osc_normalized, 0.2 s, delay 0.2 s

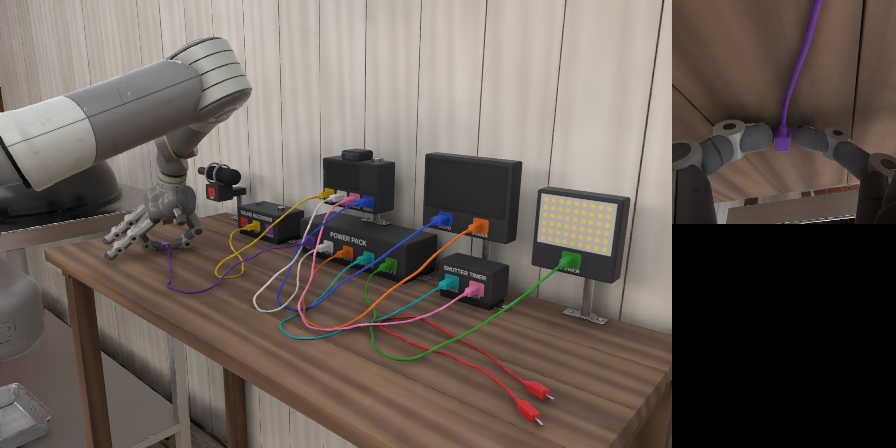R 573 372 7, 4 36 -93, -95 31 8, 20, tips 0 -23 158, 30 125 157, 0 21 160, -30 123 158. Base. Camera -51 -783 392, 70 67 -25, 69 -72 0

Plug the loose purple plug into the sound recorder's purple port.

[0.001, 0.007, -0.002, 0.000, 0.000, 0.000, 0.85, 0.000, 0.031, -0.003, 0.000, 0.000, 0.000, 0.000, -0.031, 0.000, 0.000, 0.000, 0.000, 0.000, 0.000, 0.000]
